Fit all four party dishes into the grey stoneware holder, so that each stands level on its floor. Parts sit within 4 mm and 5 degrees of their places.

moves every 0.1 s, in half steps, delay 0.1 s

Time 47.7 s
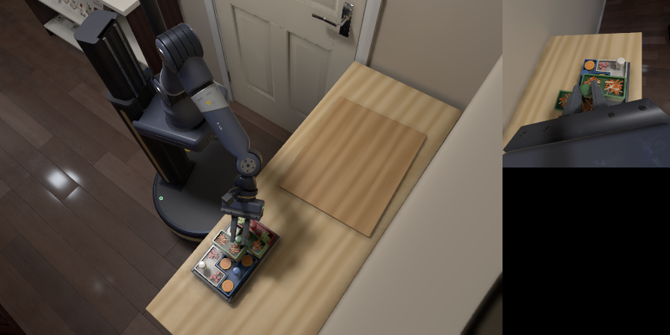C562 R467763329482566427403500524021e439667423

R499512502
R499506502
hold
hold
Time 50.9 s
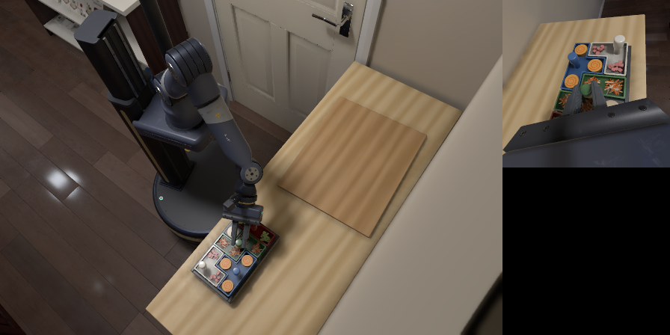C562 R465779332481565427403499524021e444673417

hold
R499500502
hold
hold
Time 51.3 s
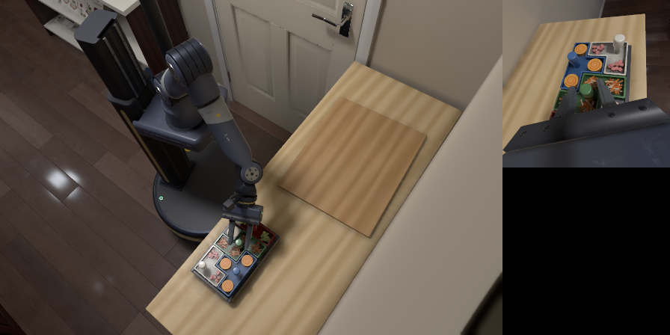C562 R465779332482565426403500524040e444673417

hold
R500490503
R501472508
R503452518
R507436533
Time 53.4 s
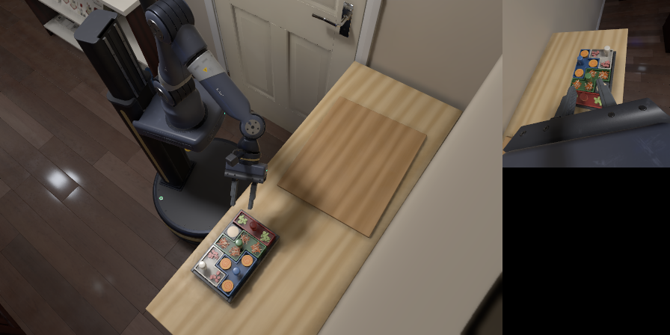C562 R470753352482565426403500524040e433659440

done
